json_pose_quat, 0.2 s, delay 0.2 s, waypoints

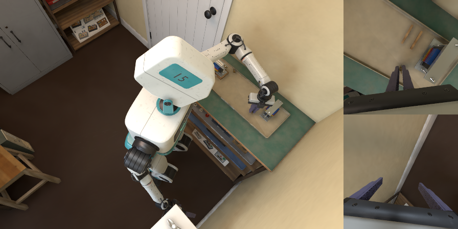R 344 -300 412, 62 14 -77, -78 11 -61, 128. L 449 366 834, 0 0 -100, 96 30 0, 11. Base. Camera 257 -356 2038, -18 37 -91, 90 44 0
{"right": {"position": [0.344, -0.300, 0.412], "rotation": [0.293, -0.646, 0.684, -0.171], "gripper": 0.128}, "left": {"position": [0.449, 0.366, 0.834], "rotation": [0.001, 0.594, 0.805, 0.002], "gripper": 0.011}, "base": [0.000, 0.000, 0.000]}

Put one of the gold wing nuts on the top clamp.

{"left": {"position": [0.478, 0.365, 0.901], "rotation": [0.000, 0.519, 0.855, 0.000], "gripper": 0.007}}
